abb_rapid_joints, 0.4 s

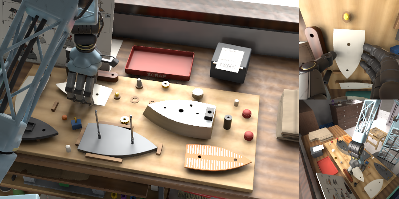R joints 38 50 27 100 -26 37 -158, 716 -192 43, 2 8 -100, -94 35 1, 74, tips 0 -50 176, 30 47 178, 0 47 178, -30 47 178. Torso joints 520. Base. Camera -401 -324 1088, 71 -5 -71, -8 -100 -2
MoveAbsJ [37.8,49.5,26.8,99.8,-25.7,37.2,-158.2], vmax, fine, tool0;
g_MoveTo 73.8;
Set_thumb [0.0,-49.8,175.6];
Set_index [30.3,47.4,177.8];
Set_middle [0.0,47.4,177.9];
Set_ring [-30.3,47.4,177.9];
Set_torso [520.1];
Set_base [0.0,0.0,0.0];

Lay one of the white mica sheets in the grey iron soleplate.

MoveAbsJ [37.8,49.7,26.9,99.6,-25.7,37.4,-158.2], vmax, fine, tool0;
g_MoveTo 49.3;
Set_thumb [0.0,-36.5,175.6];
Set_index [30.3,34.0,177.9];
Set_middle [0.0,34.2,177.9];
Set_ring [-30.3,34.2,177.9];
Set_base [0.2,0.0,0.0];
